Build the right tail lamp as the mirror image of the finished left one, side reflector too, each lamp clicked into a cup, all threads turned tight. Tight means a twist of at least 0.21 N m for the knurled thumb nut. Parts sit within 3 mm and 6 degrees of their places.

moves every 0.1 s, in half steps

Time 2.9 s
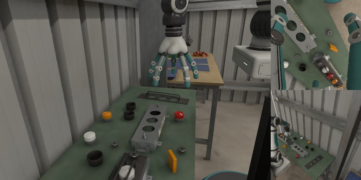C521 R529553417500600500476500403158t500410647i585472647m553573647r447573647l415472647e606430446

R503498501
B501504499
B502515496
B504530493
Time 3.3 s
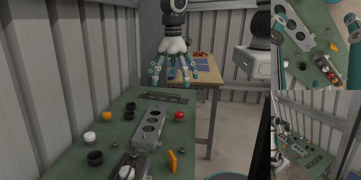C521 R528553415500600500475500403158t500410647i585472647m553573647r447573647l415472647e605430444

R500500496 B506542490
B507550488
B507552488
B507549488
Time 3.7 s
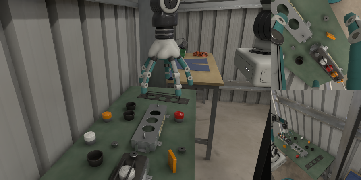C521 R518553398500600500472500404158t500410647i585472647m553573647r447573647l415472647e597430426

B506541490
B504529493
B502515496
hold
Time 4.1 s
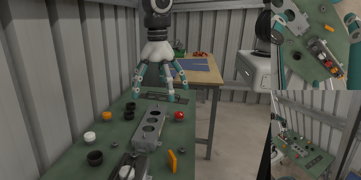C521 R512553390500600500470500405158t500410647i585472647m553573647r447573647l415472647e591429415

hold
hold
hold
hold
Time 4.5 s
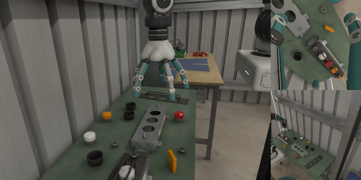C521 R513553391500600500470500405158t500410647i585472647m553573647r447573647l415472647e591430415

hold
hold
hold
R502496503499506503500t500502500i498501500m499498500r501498500l502501500
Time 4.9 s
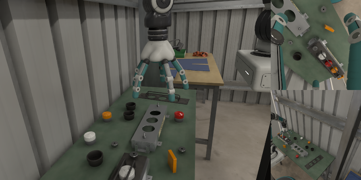C521 R513553391500600500469500405158t500410647i585472647m553573647r447573647l415472647e591430415

R500492504498516504500t500505500i495502500m497496500r503496500l505502500
R499488505498528504500t500508500i492503500m495493500r505493500l508503500
R496484509497540506500t500510500i491503500m494492500r506492500l509503500
R494478513494554510500t500510500i490503500m494492500r506492500l510503500
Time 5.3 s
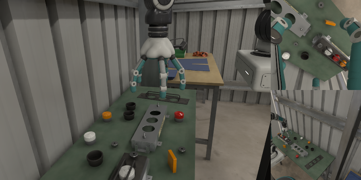C521 R511551392496600498447496415142t500421647i575476647m546564647r454564647l425476647e593429416

R493472516493568511500t500507500i490503500m494492500r506492500l510503500
R492468518491578512500t500506500i490503500m494491500r506491500l510503500
R493468520486584512500t500505500i490503500m494491500r506491500l510503500
R490466519484586512500t500506500i490503500m494491500r506491500l510503500
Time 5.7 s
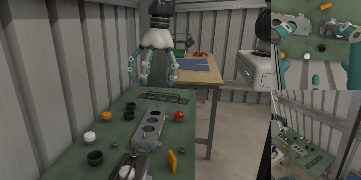C521 R509544396485599496409484461120t500429647i563479647m539554647r461554647l437479647e600426419

R491466521481588511500t500507500i490503500m493491500r507491500l510503500
R493466520479588512500t500508500i489503500m493491500r507491500l511503500
R493464520479586512500t500508500i489504500m493491500r507491500l511504500
R496464521475584510500t500509500i489504500m493491500r507491500l511504500
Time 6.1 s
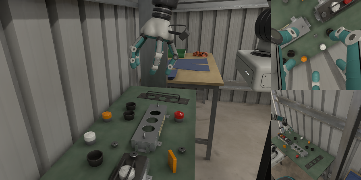C521 R507538399474596494405476519099t500437647i552483647m532544647r468544647l448483647e608424422

R496466521472584512500t500509500i490503500m497495500r503495500l510503500
R497466523469584511500t500509500i495502500m497496500r503496500l505502500
R497464523468582509500t500509500i497501500m498497500r502497500l503501500
R498466520468576509500t500505500
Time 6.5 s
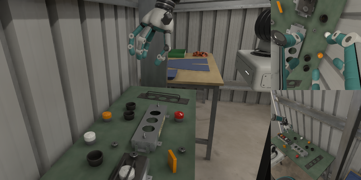C521 R505529404462592493444483581080t500450647i544486647m528538647r472538647l456486647e616423424

R499472519471568510500t500506500
R500476516474556508500t500504499i495502499m497495499r503495499l505502499
R501480513480544505500t500511497i484505495m490487495r510487495l516505495
R501486509486530504500t500502500i500500499m500500499r500500499l500500499
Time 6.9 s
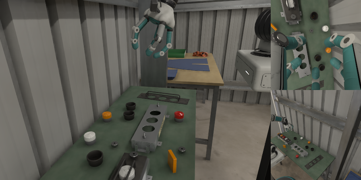C521 R504525407454589493480497598061t500458645i535489645m522530645r478530645l465489645e622422425

R501490506490518503500i505498501m503504501r497504501l495498501
Rt500496501m505507502r495507502
R502498503498502501500
hold
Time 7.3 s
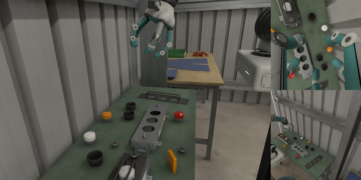C521 R504524408453588493486500599074t500455646i543486647m526536646r474536646l457486647e623422425

hold
hold
hold
R504498502
R505496504
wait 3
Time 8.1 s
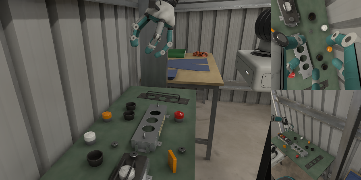C521 R504524408453588493486500599074t500455646i543486647m526536646r473536646l457486647e624422425

R501502502
R501512502e497512499
R503524501e500528500
R504536502e500540500
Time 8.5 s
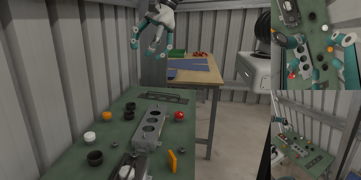C521 R504527408453588493486500599074t500455646i543486647m526536646r473536646l457486647e623425425

R502546503e496542500
R501550502e493542500
R501546502e495542499
R503540501e497542499
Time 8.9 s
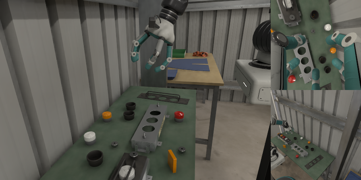C521 R504538408453588493486500599074t500455646i543486647m526536646r473536646l457486647e623434425

R504536502e500540500
R504536502e500540500
R501536502e500540500
R501536502e500540500
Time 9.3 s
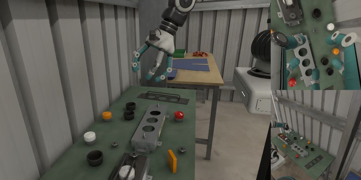C521 R504546408453588493486500599074t500455646i543486647m526536646r473536646l457486647e623443425

R501538502e497540499
R501536502e500540500
R501538502e500540500
R504538502e500540500
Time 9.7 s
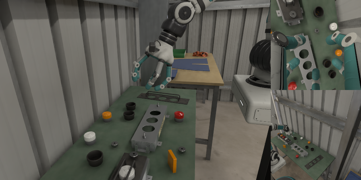C521 R504555408453588493486500599074t500455646i543486647m526536646r473536646l457486647e623452425

R504534502e503540501
R501520502e505536501
R501506502
hold
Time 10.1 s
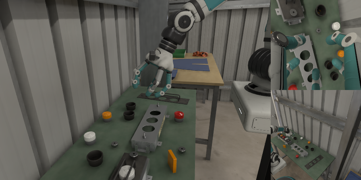C521 R504560408453588493486500599074t500455646i543486647m526536646r473536646l457486647e624459425

hold
hold
hold
R494504510502502499500
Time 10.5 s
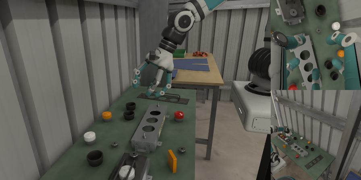C521 R504560408453588493486500599074t500455646i543486647m526536646r473536646l457486647e624458425

R487510521
R472520539503504501500
R459528556504506502500
R447540572505508501500
